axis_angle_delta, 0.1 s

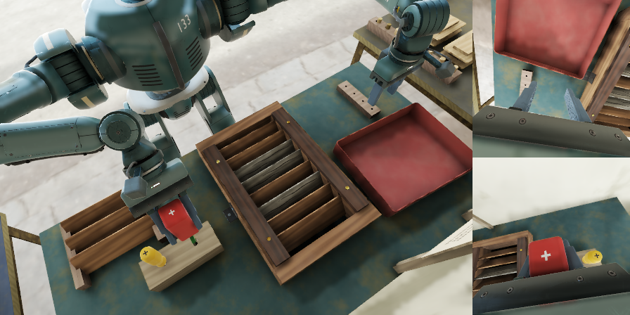R 510 -155 249, 70 0 -72, 0 -100 1, 42. L 451 423 187, 0 1 -100, 0 -100 -1, 56. Base. Camera 694 -105 743, -46 19 -87, 51 85 -8

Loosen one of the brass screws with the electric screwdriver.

right position: 0.0 0.6 0.3; rotation: 0.04 -1.00 -0.01 0.2; gripper: 3.2
left position: 0.0 0.0 0.0
base: 0.0 0.0 0.0
